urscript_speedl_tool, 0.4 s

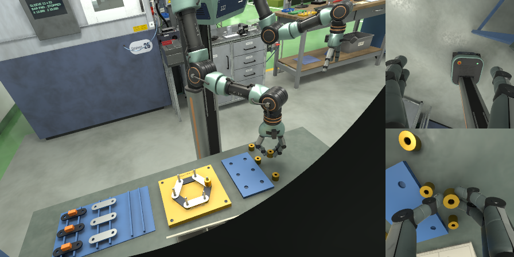R 218 625 662, 0 100 0, 100 0 -5, 16, tips 0 -17 145, 12 16 146, -12 16 146. L 604 471 1068, 0 100 0, -65 0 -76, 126, tips 0 75 145, 12 -74 147, -12 -74 147. Base. Camera 680, -8 58 81, 99 14 0

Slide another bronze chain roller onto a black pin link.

speedl(in_tool([-0.073, -0.262, -0.049, 0.00, -0.01, 0.03]), a=5) # right
rq_move(254) # right
set_thumb([0.000, 0.000, 0.000]) # right
set_index([0.000, 0.000, 0.000]) # right
set_middle([0.000, 0.000, 0.000]) # right
speedl(in_tool([-0.001, 0.001, -0.001, 0.00, 0.00, 0.00]), a=5) # left
rq_move(0) # left
set_thumb([0.000, 0.000, 0.000]) # left
set_index([0.000, 0.000, 0.000]) # left
set_middle([0.000, 0.000, 0.000]) # left
set_base([0.000, 0.000, 0.000])
